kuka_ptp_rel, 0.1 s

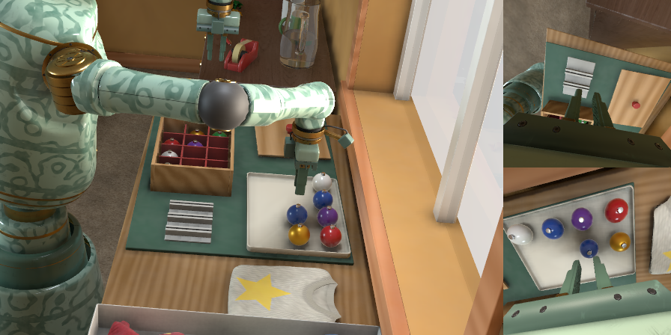R joints 115 45 -117 86 -105 87 28, 571 -297 872, 0 0 -100, -28 -96 0, 24. L joints 120 48 -105 104 -111 104 -85, 511 238 958, 0 0 -100, 96 -28 0, 20. Torso joints 240. Base. Camera -31 -1631 1768, 29 81 -51, 95 -29 9

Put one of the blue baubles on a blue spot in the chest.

R: PTP_REL {A1 -0.02, A2 -0.02, A3 -0.22, A4 -0.10, A5 0.16, A6 -0.25, A7 -0.03}
L: PTP_REL {A1 -0.06, A2 0.00, A3 -0.01, A4 0.00, A5 -0.01, A6 -0.05, A7 0.02}
